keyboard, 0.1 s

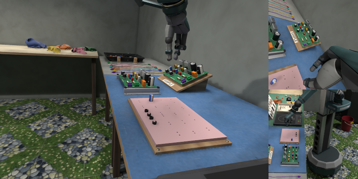R 130 51 507, 0 100 3, 70 -2 71, 12, tips 15 28 125, 15 66 126, 7 44 74. Base. Camera 1044, 3 33 94, 100 -8 0

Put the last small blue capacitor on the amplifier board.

B 0 0 1.6
